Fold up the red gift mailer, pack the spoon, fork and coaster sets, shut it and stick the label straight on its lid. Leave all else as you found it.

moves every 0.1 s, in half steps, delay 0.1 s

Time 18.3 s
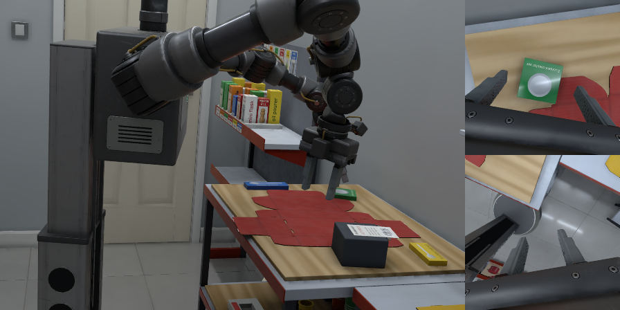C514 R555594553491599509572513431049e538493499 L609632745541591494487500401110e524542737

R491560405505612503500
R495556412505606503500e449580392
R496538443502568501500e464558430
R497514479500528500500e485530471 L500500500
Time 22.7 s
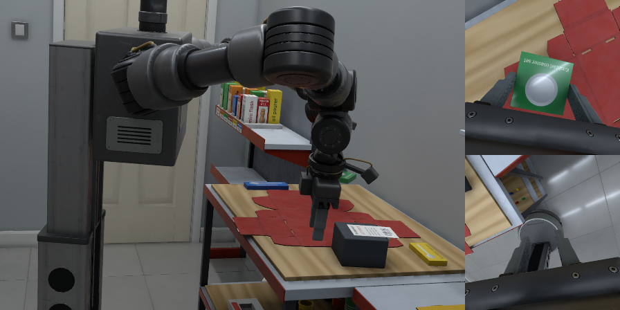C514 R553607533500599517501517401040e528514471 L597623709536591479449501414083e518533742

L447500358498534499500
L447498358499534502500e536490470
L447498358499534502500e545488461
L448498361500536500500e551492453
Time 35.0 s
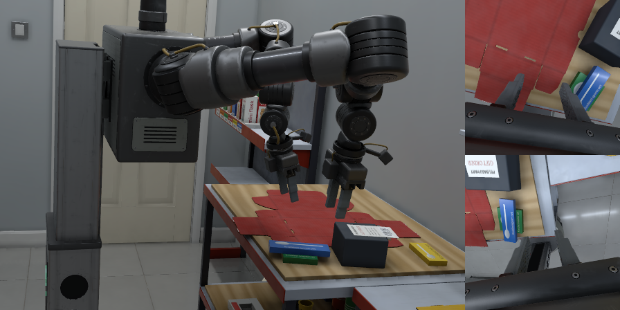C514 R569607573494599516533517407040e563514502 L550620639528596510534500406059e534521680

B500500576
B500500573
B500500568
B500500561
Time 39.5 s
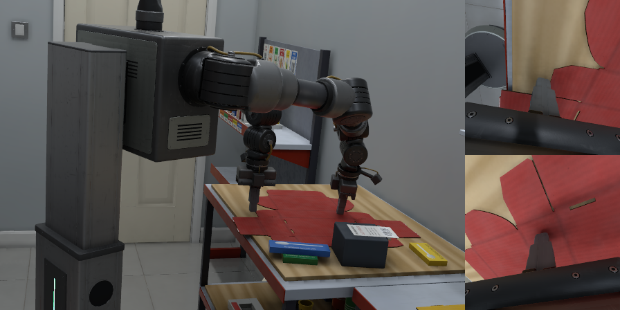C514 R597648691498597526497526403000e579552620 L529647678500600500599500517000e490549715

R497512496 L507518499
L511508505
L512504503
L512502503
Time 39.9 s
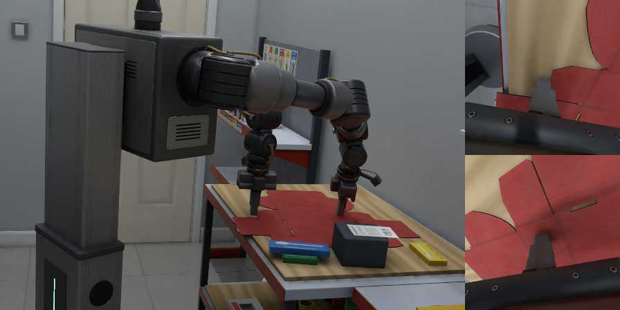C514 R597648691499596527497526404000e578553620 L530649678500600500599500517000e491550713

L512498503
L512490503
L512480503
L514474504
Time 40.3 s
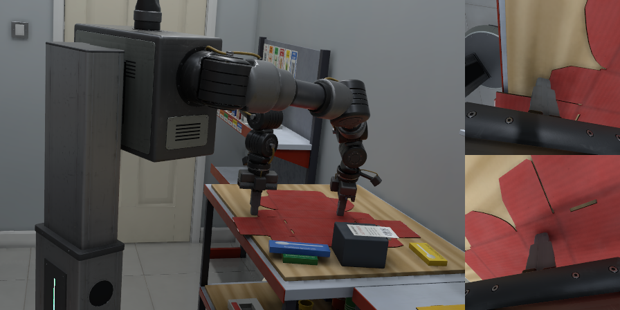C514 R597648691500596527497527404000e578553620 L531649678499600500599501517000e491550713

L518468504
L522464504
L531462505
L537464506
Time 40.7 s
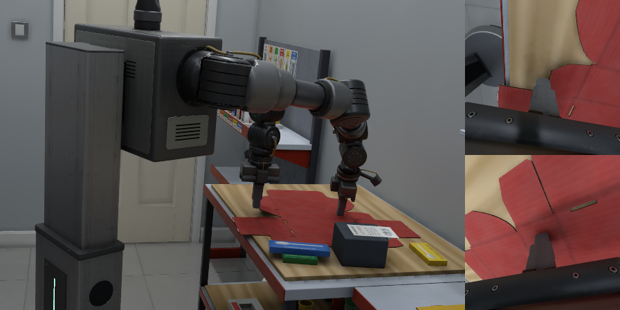C514 R597648691500596527497527404000e578553620 L532643678499600500599501517000e492546713

L549472509
L559486510
L571500513501500487500
L574510512503500479500
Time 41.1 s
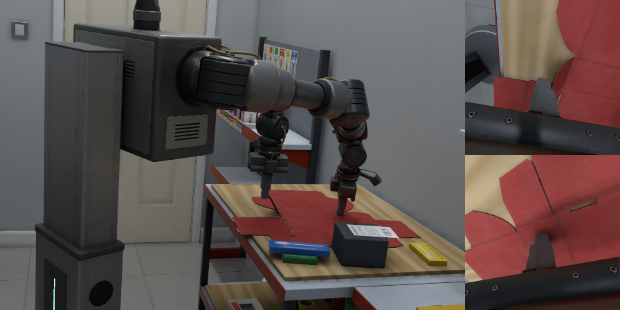C514 R597648691500596527497527404000e578553620 L539636679500600500599500517000e494541710

L568506514505500471500
L561510511506500468500
L557520511507500466500e493516510
L551532508505500469500
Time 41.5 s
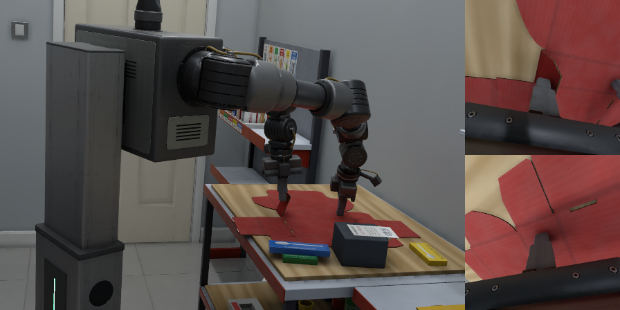C514 R597648691499596526497526404000e578553620 L553638682516599503597483516000e495544709

L539538507502500481500
L524538505
L514532504
L508526502501500498500
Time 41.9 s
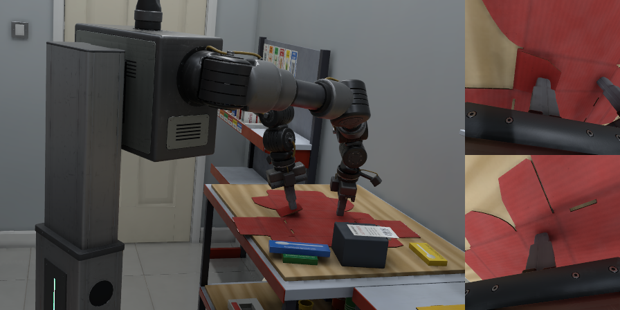C514 R597648691499596526497526404000e578553620 L561644683530595505594470516000e494549709

L504518502
L502508501499500502510
L494482499497500512500
L486452498496500522520
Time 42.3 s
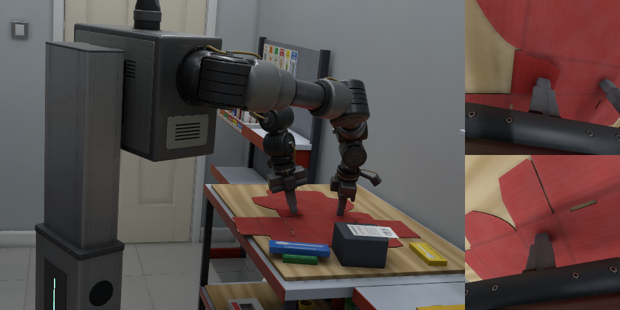C514 R597648691499596527497527404000e578553621 L561647683531595505594469516000e494551708

L478428496495500529500
L469424495495500531514
L456436495495500531500
L450458494495500529500
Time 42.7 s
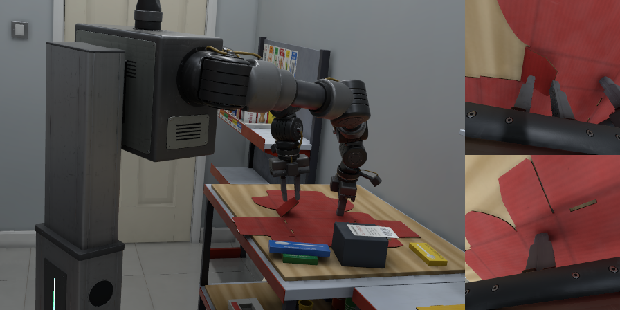C514 R597648691499596526497526404000e578553620 L557635683514599502598486517030e497542705

L464508497497500521500
L485556500e510530483
L497586501
L502584501
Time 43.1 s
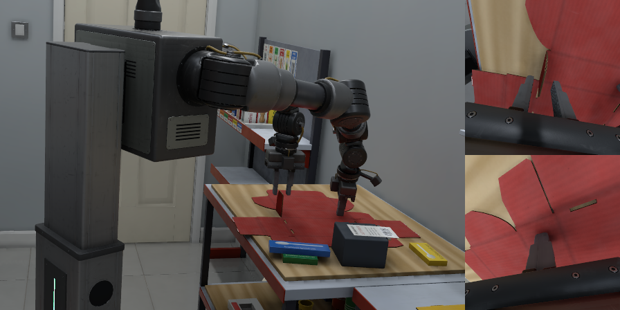C514 R597648691499596526497526404000e578553620 L550635682500600500599500517030e498542703

L500554500
hold
hold
L502500501500500500470
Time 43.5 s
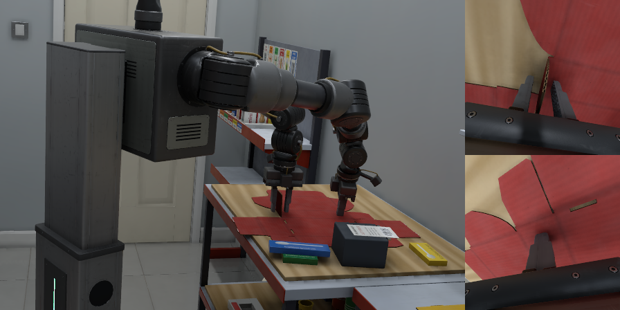C514 R597648691499596526497526404000e578553620 L550646682500600500599500517030e499549700

hold
hold
hold
hold
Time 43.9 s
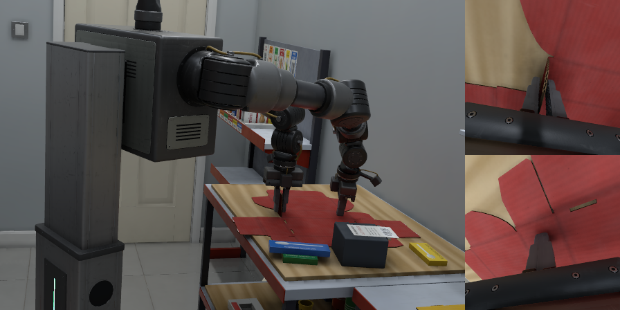C514 R597648691499596526497526404000e578553620 L550646682500600500599500517005e499549700

hold
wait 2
R499482497
R499456497e511458494 L501500503
R502446496496490498500 L497500516500508500500
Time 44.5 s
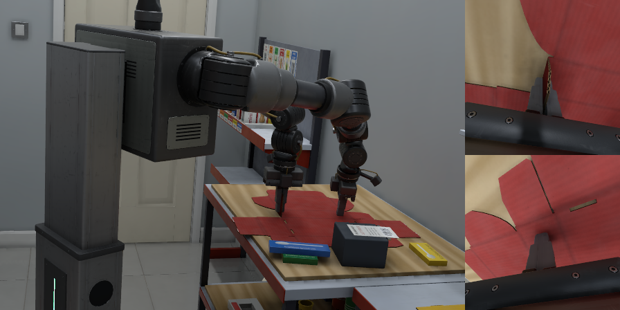C514 R597647691499597526497526403000e579552620 L550646682500600500599500517003e499549700

R502456492493478497500 L494498532500516500500
R502466490491470496500 L490498555500526500500
R502470490491470496500 L490498568500534500500
R505472485491470496500 L491500575500538500500
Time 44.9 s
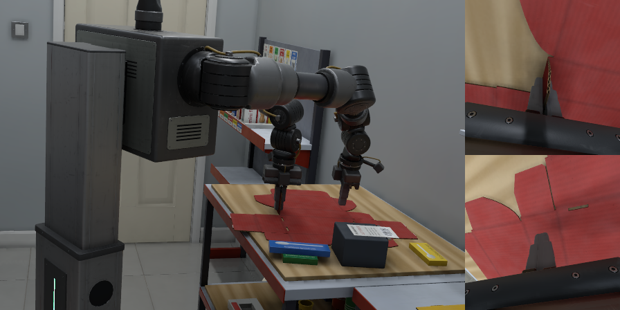C514 R597638689498597522509522403000e579543621 L549646687500600500600500507003e497548703

R507476481491470496500 L496498571500538500500
R507482475491470496500 L497498569500536500500
R508490473491472496500e502494501 L498498565501536498500
R509498471491472496500 L499500564501538498500e492504518
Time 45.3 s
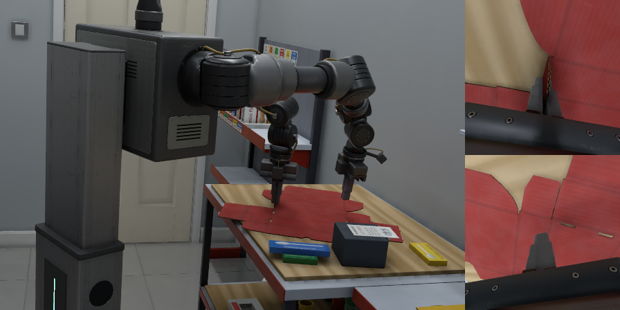C514 R599633686497599516530516406000e578538622 L548646702500600500598500480003e494546709

R512504470491472496500 L502500563500538500500e491512509
R512508470491470496500e501504498 L503500559502538501500e497516501
R512510470491470496500e501512498 L503500554503538499500e499514502
R510512469491470496500e504514497 L504500548501538498500e504516497
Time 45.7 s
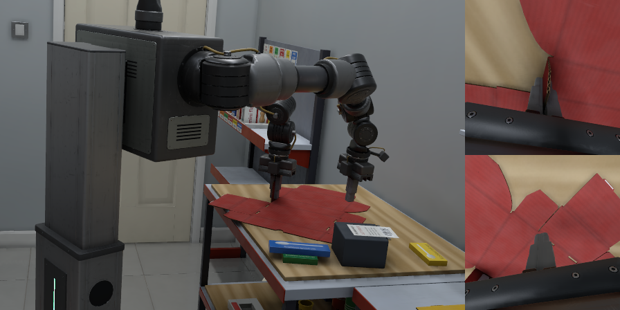C514 R601634680497600509549509413000e579538621 L548646715500600500589500455003e493547711

R511510472491470496500e500506500 L505500546500536500500e505516489
R509510471491470496500e500506500 L505500537500530500500e508516488
R508510473491474496500e500506500 L504502524502522501500
R506504483495484497500e501506498 L503500512503512499500
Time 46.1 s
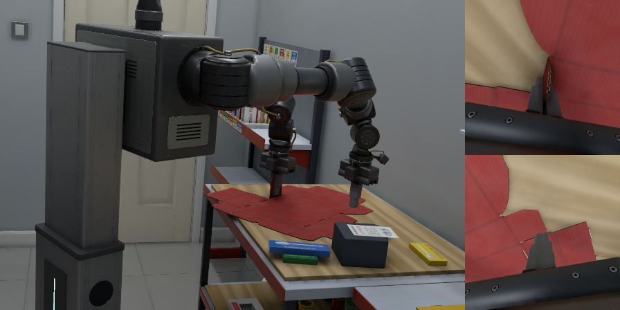C514 R603636674499600502566502425000e579540621 L549646724500600500576500435003e493550710

R502502492 L503502504
R501500498500498500500 L499502502500502500500
hold
L500500500
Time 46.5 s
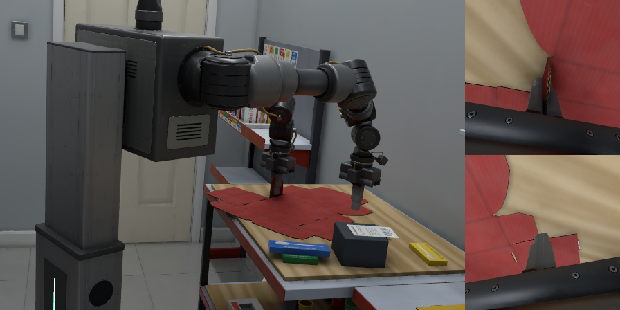C514 R604637672500600500572500430000e579540621 L549646726500600500572500430003e494551708

hold
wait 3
R499500497
hold
hold
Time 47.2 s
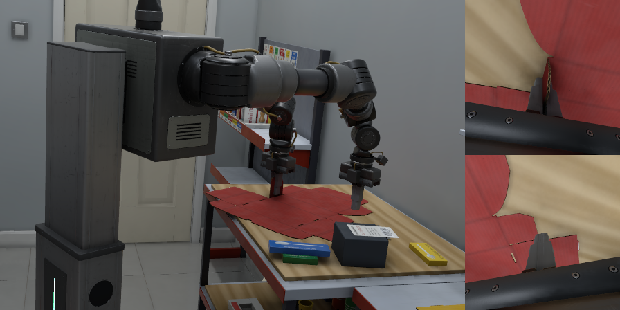C514 R604637672500600500572500430000e579540621 L549646726500600500572500430003e494551708

hold
R502536501 L500504500
R502570501 L500508500
R499574502
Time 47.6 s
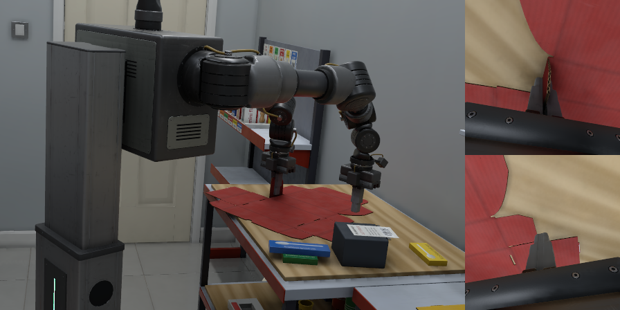C514 R604641672500600500572500430000e579542621 L549646726500600500572500430003e494551708

R497546505e487546509
R495522506e492526507
R494508508
R493502510
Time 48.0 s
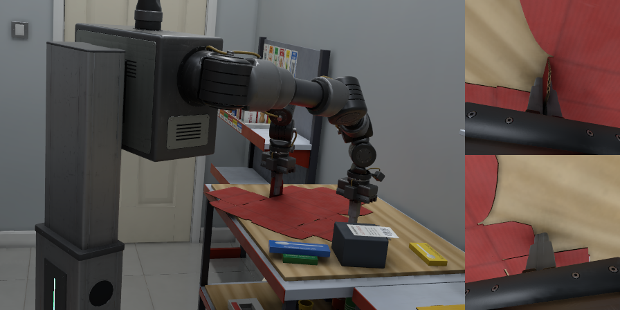C514 R603649672500600500572500430000e576552624 L549646726500600500572500430003e494552708

R493502510
R491496509
R491490509
R491482509
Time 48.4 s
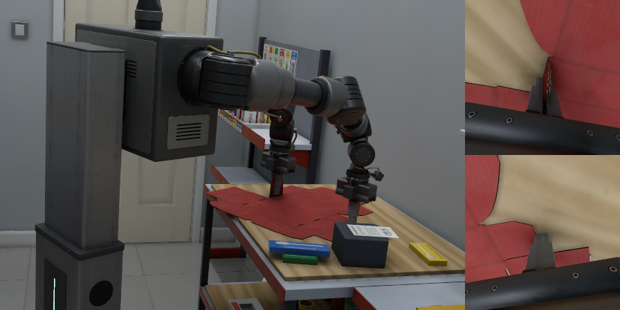C514 R603649672501600499571499430000e575552625 L549646726499600501572501430003e495552707

R490474511
R489466515
R486462516
R481462522
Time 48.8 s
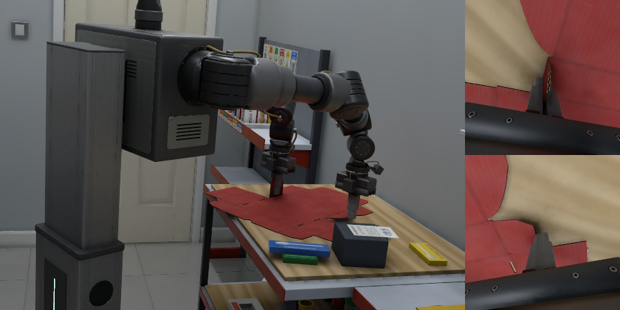C514 R602643673501600499572499430000e576548624 L549646726499600501572501430003e494552707

R475466526
R467474533
R458484542503500504500
R450500551509500509500
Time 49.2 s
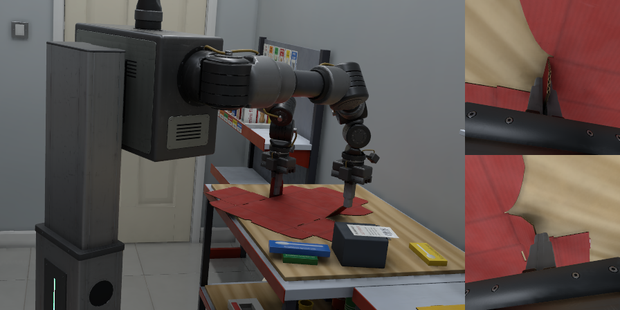C514 R598636677501600499571499430000e576543625 L549646726499600501572501430003e495552707

R442514559515498516500
R452510551519500520500
R457510544522500524500
R463520538524500524500
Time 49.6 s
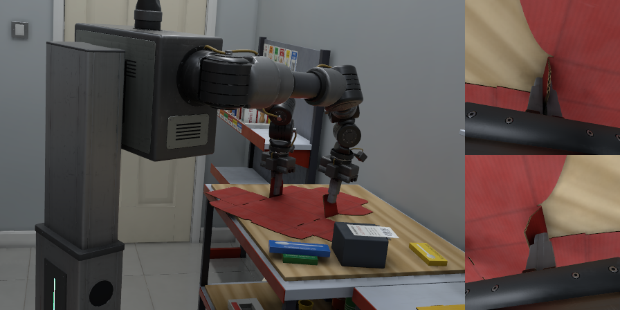C514 R588637688491599509571513431000e574545627 L549646726500600500572500430003e494551708

R466532535522500524500
R474538528515500516500
R483538518
R490532511
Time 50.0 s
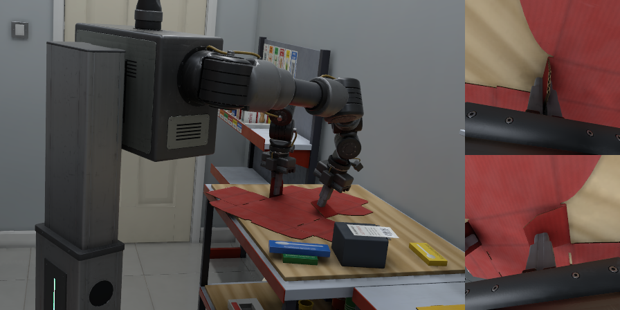C514 R582644694478595521568531434000e575552625 L549646726500600501572501430003e494551708

R495526506 L500508500498500499516
R498518504 L500506500
R496508498498500499500 L500504500
R485482480495500496500 L502500501
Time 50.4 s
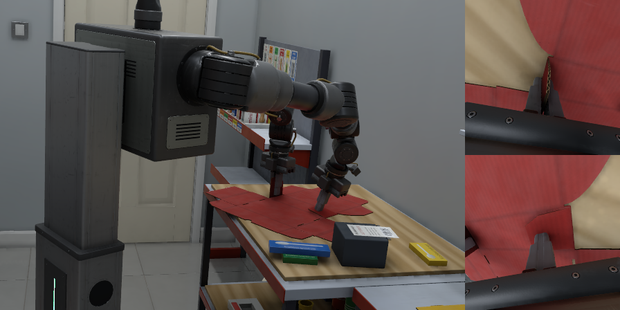C514 R581647694478595522568531434000e573555626 L549647725500600500571500430013e494552708

R468456454493500492500 L497496501
R459452426492500489500 L482492483
R455470406490500489500 L465486462
R464494397489500490500e541480435 L448478447
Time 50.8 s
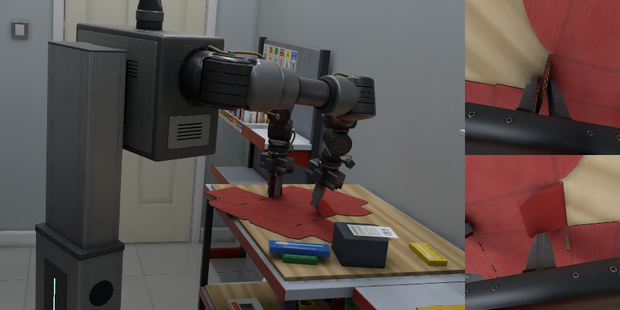C514 R575640684483597517570524432000e581549617 L547646723500600500572500430019e493550711

R478508395489500490500 L434478438500500500495
R491516392487500490500 L420488449
R493516391487500490500 L409502462499500502491
R494516389489500490500 L403508472
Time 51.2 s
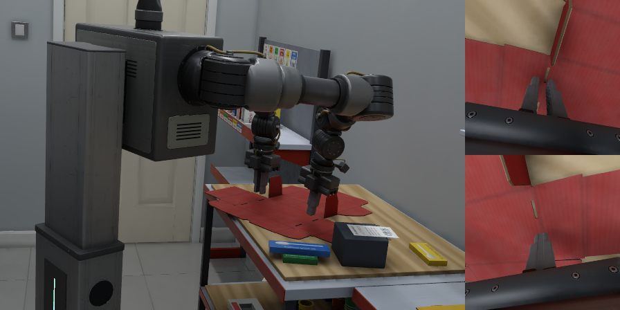C514 R571642663491599510571513431000e589546604 L533643713500600501572500430009e483543724

R492516390489500490500 L400508473
R492516390489500490500 L397508474
R492516399489500490500 L400508473500500500491
R496510434492500494500 L402510474
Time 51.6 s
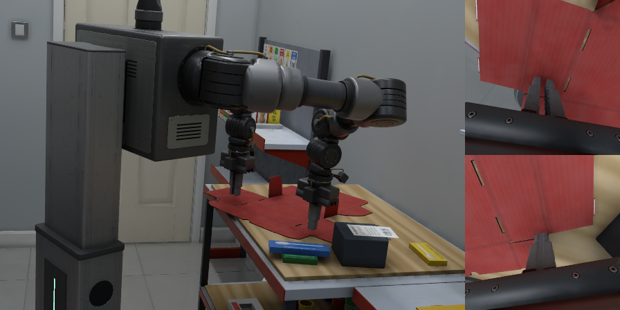C514 R569645641498600503572503430000e593547592 L513644708500600500572500430002e471544735

L408510475
L441506484e475500517
L477502493
L498500499499500502500
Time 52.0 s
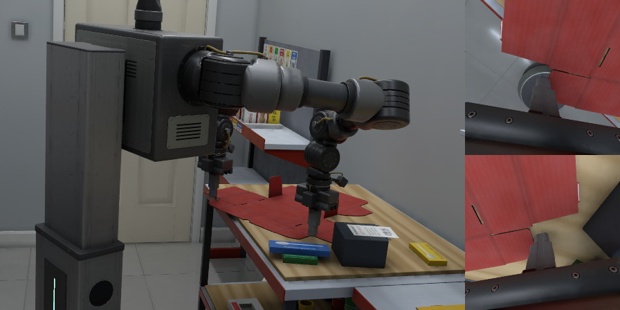C514 R569646635500600500572500430000e594547588 L498646704501600501572500430000e462545741

hold
hold
R490502498500502500500 L495502502500502500500
R482506496500504500500 L491506505500504500500
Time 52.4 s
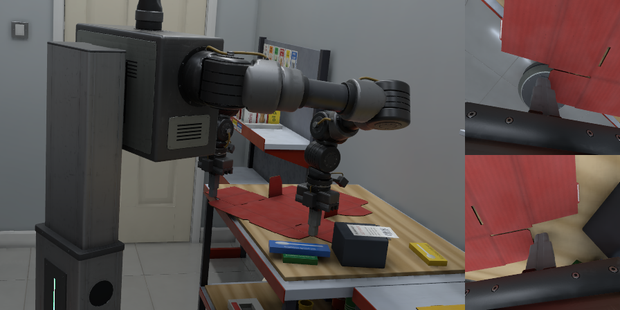C514 R569646635500600500572500430000e594547589 L499646703500600500572500430000e462545741

R484516497 L495516502
R490524502 L502524496
R493520506e496506514 L508520493
R492508507e495502515 L510508493
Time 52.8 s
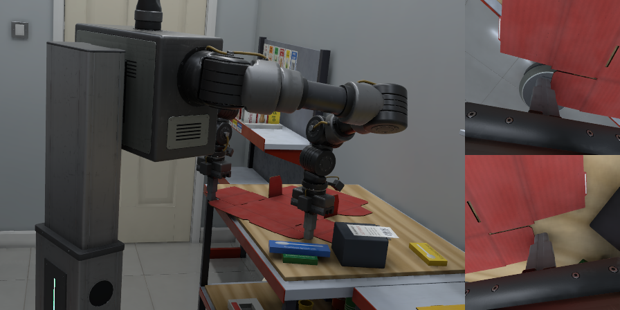C514 R566649635500600500570500429000e594550589 L498649703500600500570500429000e462547741

R490502511e496502514
R488502512e495502515 L504500495
R487496514e498498510
R488490512
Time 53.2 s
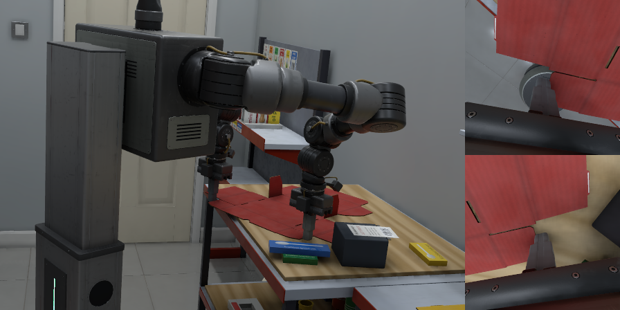C514 R565649635501600499570498429000e593549592 L498650703499600501570501429000e463548740

R490480513 L505498494
R489474510
R487466514
R486462516
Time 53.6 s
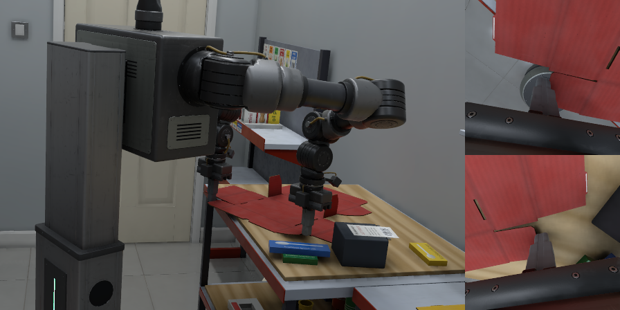C514 R565645636501600499570498429000e593548593 L498650703499600501571502429000e463548740

R482462520
R477464525
R470474532
R462484540505500504500
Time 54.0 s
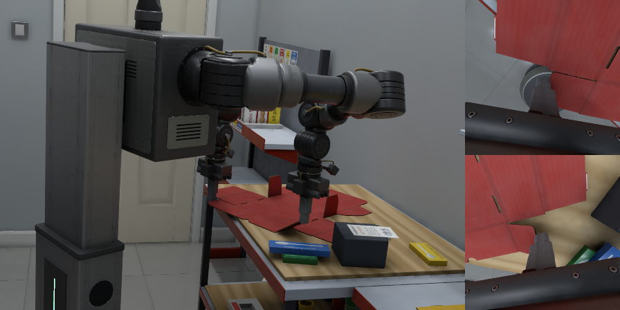C514 R562638639501600499571498429000e593543595 L498650703499600501571502429000e464548740

R450498550511500510500
R449510553515500516500
R452508551519500520500
R457510544523500522500
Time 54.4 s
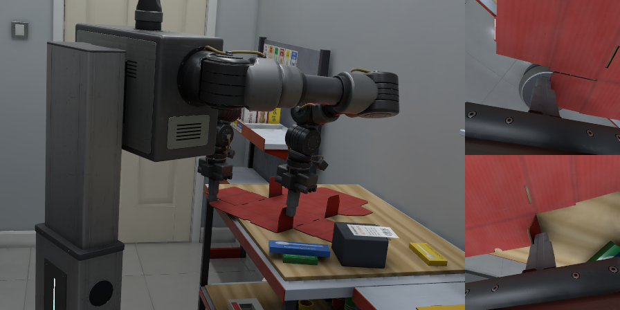C514 R553637648494600506570508429000e591544600 L499650703500600500570500429000e464548740

R461520537525500523500e509538467
R466530535523500522500
R475536526516500514500
R483536518
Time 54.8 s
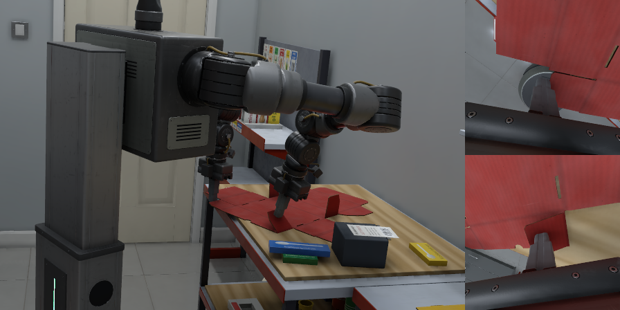C514 R545642656479596520568529432000e592551595 L499650702500600500571500429000e463548740

R489530510
R493524506
R497516501
R499514502
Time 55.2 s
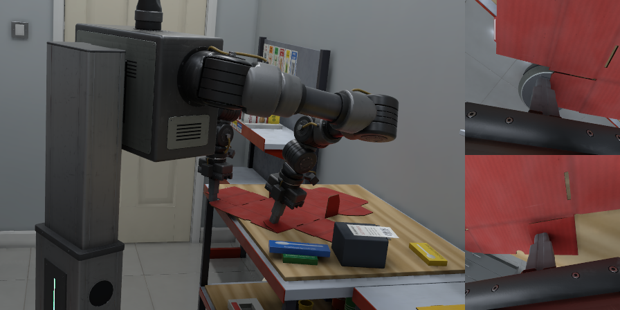C514 R544647658479595522568531433000e591557596 L499649703500600500571500429000e463548740

R499516502 L504500497
L506500496
L506496496
L506488496
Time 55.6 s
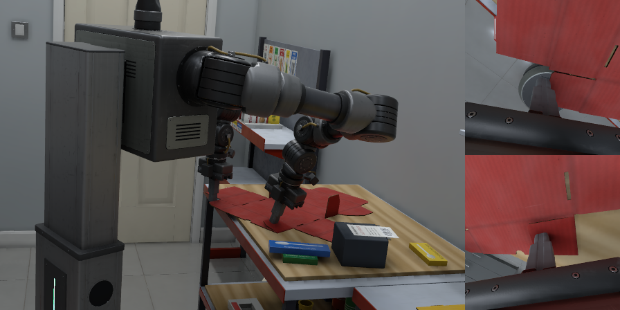C514 R544647658479595522568531433000e591557596 L499649702500600501571501429000e464548740

L506480496
L507474494
L511468492
L512464488
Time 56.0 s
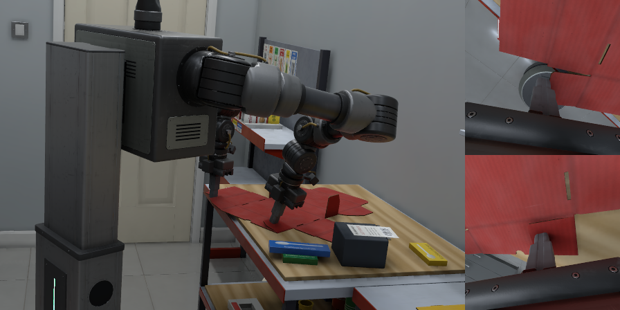C514 R544647658479595522568531433000e591557596 L499645702500600501571501429000e464546740

L517464483
L523466480
L531474471
L539484463496500498500
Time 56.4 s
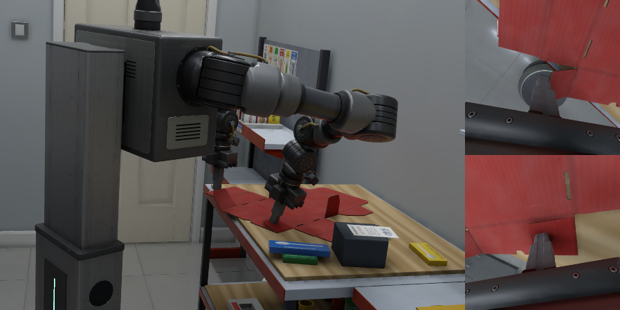C514 R544647658479595522568530433000e591557596 L502638699500600501571501429000e466541739

L549496452490502493500
L552508449484502486500
L550508455481500480500e494522504
L544512459475500477500
